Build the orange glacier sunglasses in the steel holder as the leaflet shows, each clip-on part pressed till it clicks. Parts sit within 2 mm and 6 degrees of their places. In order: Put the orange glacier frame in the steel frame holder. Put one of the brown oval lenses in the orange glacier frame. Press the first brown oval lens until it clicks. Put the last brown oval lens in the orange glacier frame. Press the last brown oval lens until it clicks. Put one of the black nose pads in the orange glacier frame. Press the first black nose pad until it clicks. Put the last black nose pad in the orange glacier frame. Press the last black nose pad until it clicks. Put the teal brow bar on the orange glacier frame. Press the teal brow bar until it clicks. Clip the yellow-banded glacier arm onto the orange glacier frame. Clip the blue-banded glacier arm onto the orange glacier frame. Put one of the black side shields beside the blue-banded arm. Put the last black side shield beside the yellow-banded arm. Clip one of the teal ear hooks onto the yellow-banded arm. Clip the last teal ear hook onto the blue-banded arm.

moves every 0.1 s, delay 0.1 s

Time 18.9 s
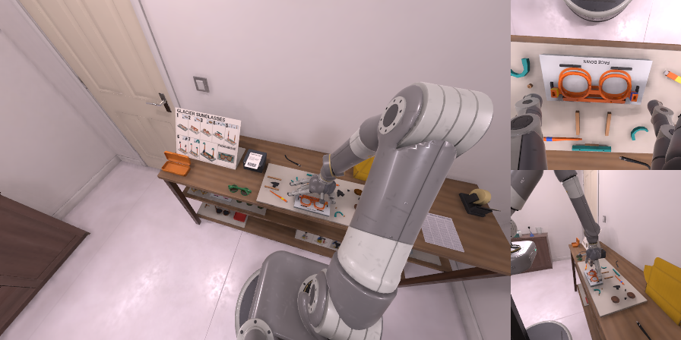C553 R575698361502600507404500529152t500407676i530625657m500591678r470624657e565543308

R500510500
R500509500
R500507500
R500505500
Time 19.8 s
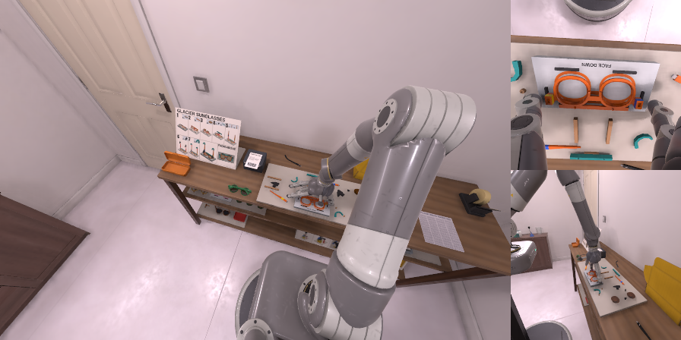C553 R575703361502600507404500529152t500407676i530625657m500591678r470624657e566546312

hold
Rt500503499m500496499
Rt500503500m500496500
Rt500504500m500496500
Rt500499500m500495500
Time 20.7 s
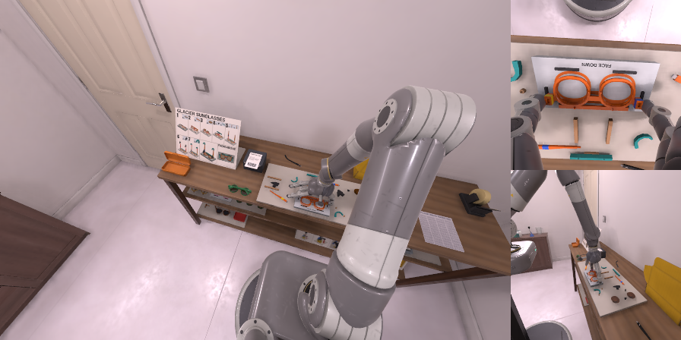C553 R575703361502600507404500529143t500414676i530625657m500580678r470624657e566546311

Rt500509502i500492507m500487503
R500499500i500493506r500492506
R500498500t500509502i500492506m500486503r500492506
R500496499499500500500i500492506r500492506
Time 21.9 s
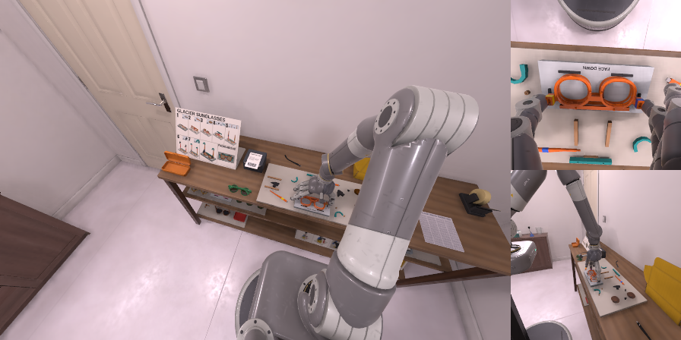C553 R575701359500600500404500529139t500417676i530604672m500579678r470598675e567546311

R501501500i500498501
R501502500501500501500
R501504500
R501504500i500497501
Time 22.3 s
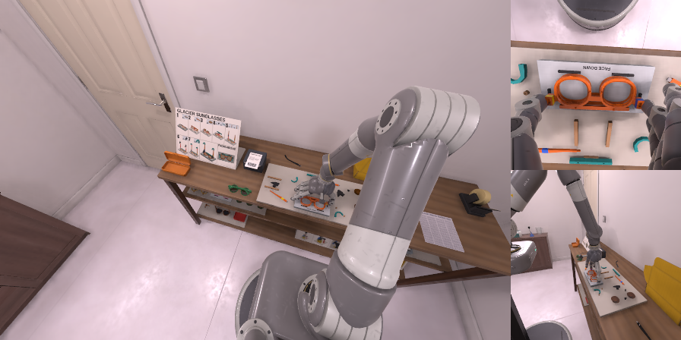C553 R575702359500600501404499529139t500416676i530603673m500579678r470595677e567546311

R500504500
R500504500
R500503500i500496502
R500502500
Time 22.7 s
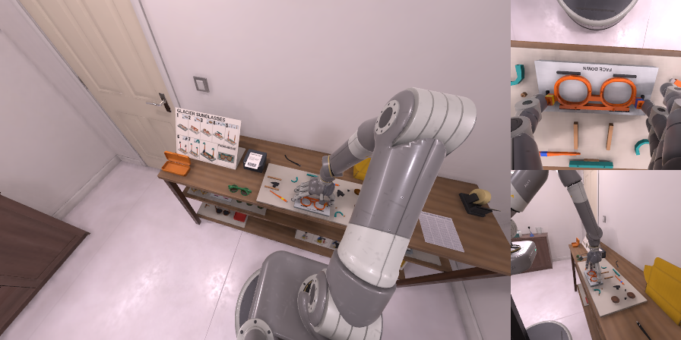C553 R575703359499600501404499529140t500416676i530600674m500579678r470594677e568547312

hold
R500502500
hold
hold
R500500500
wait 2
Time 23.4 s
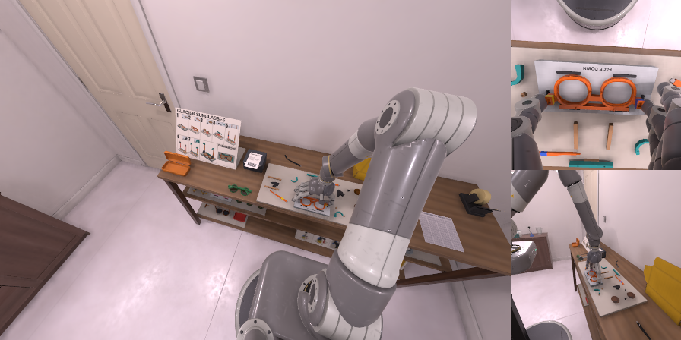C553 R575703359499600501404499529140t500416676i530597676m500579678r470594677e568547312

hold
hold
R500500500
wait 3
R500502500t500507502i500499500m500490502
R500503500500499500500t500502501m500497501
Rt500499500i500501500m500501500
R500502500500500500500t500498500i500501500m500502500
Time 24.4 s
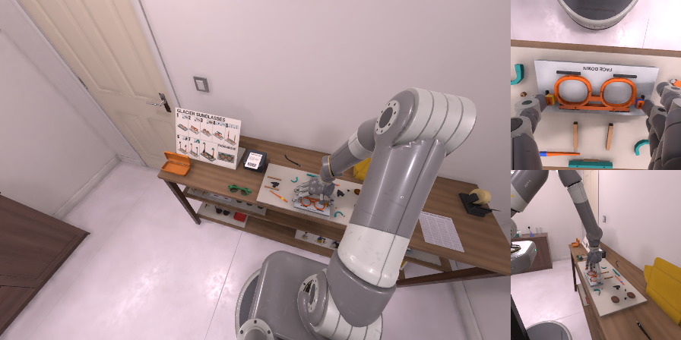C553 R575704360499600501404499528141t500416676i530596676m500580678r470594677e568547313

Rt500497500m500503500
R500501499t500496501m500504501
R500497499t500494500i500513492m500507500r500515492
R500492500t500494500i500516490r500522487
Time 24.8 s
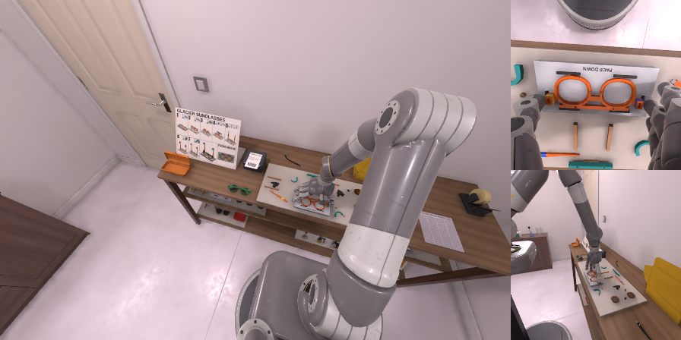C553 R575704359499600501404499528150t500411676i530597676m500585678r470595677e568547312

R500486500t500497500i500516490r500523486
R500483500t500501500i500515489r500516489
R500489500i500512491r500510492
R501497500i500509493
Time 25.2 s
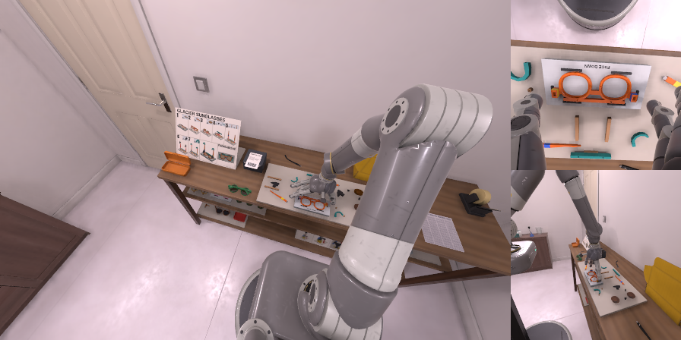C553 R575698359499600501404499528152t500408676i530617663m500589678r470621661e568544309

Ri500505496r500503497
R500500500r500504496
R500499500500501500500t500504500i500501499m500495500r500503497
R502498500500503500500t500512500i500501499m500488500
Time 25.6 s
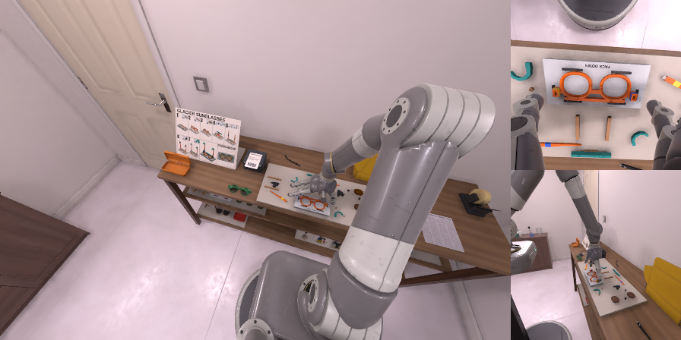C553 R575697359499600501404499528152t500409676i530624658m500589678r470622660e568544308

R505497499500506500500t500512500m500488500
R508496499500509500500t500510500m500489500
R509496499500510500500t500507500m500489500
R511496499500511500500t500506500m500489500
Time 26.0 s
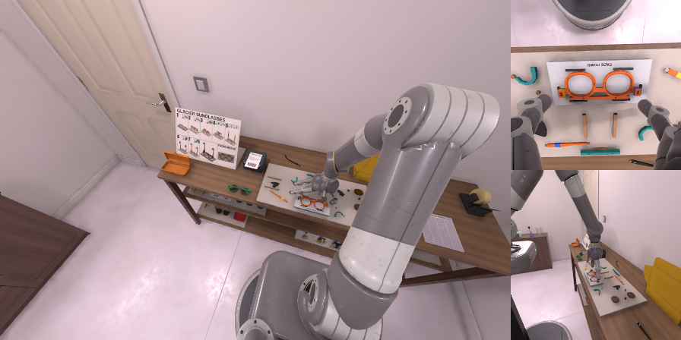C553 R578696359499600501408499539129t500422676i530625657m500574678r470621661e567543307

R514497498500513500500t500506500m500489500
R517497497501514500500t500507500m500489500
R518498497501515499500t500508499m500488500
R518499497501516499500t500508499m500488500
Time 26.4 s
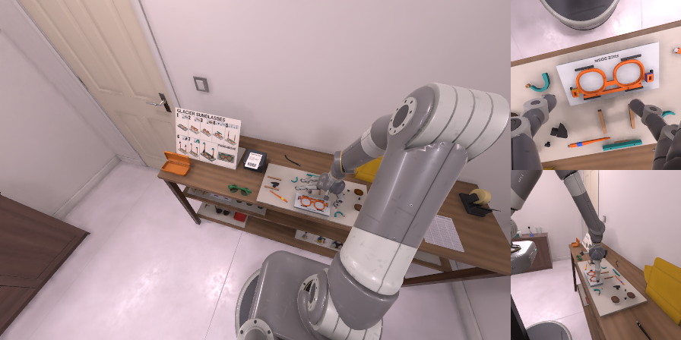C553 R584695358500600502418499557108t500429677i530625657m500560678r470621661e569542306

R519500498501517500500t500508500m500488500
R520500498501516500500t500508500m500488495
R521500497500516500500t500509500m500488489
R521501498500516500500t500510500m500487483
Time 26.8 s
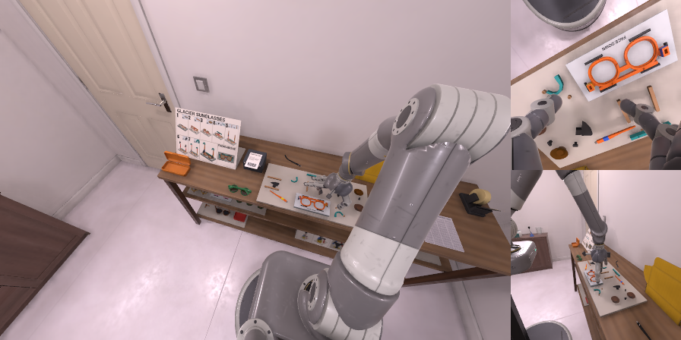C553 R593695357501600503435498576083t500438676i530625657m500545676r470621661e570543306

R520502498501516500500t500510500m500496493
R520503497501516500500t500510499m500497493
R521503497501516500500t500511492m500498496
R521503497501516500500t500512488
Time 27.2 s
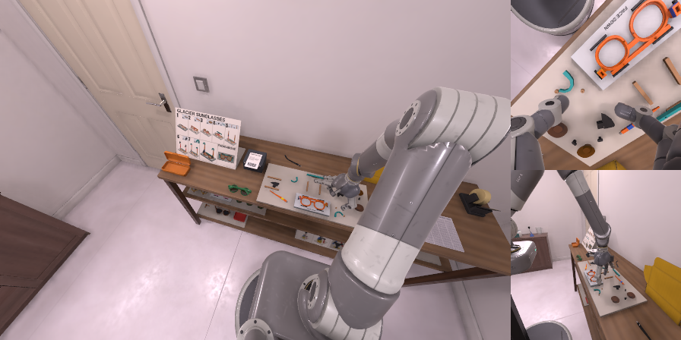C553 R602696356501600504456497590063t500449676i530625657m500536663r470621661e573544306

R520503497501515500500t500512484
R520503497501516500500t500508494i500499501m500498499r500503497
R520504497501516500500t500500503i500493506m500497499r500500499
R520504498501516500500t500497503i500501500m500501500r500504496
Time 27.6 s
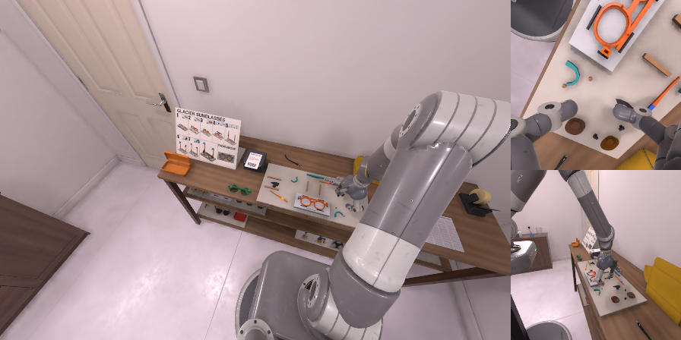C553 R611697355502600505480496598046t500463662i530624657m500533660r470620661e576546307

R520505497501516500500t500501495
R520505497501515500500t500501497i500502498m500499500r500506495
R520505498502515500500t500500498i500501499m500501500r500506495
R519505498502516500500t500500499m500500501
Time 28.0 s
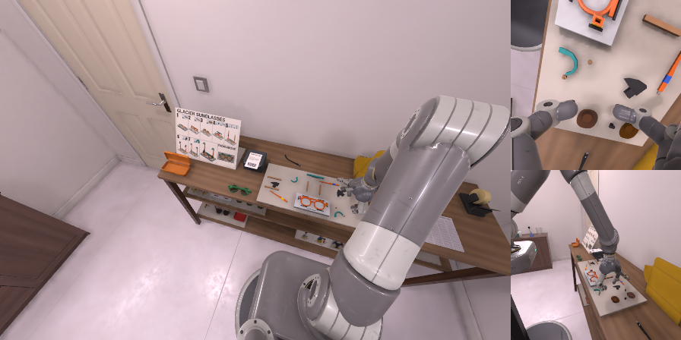C553 R620699354503600505504494600047t500463661i530624658m500533660r470621661e579549309

R519506497501516501500t500501498i500501499m500501501r500503497
R517506498501515501500t500501498
R515506498501513500500t500501498
R513506498501512500500r500503497
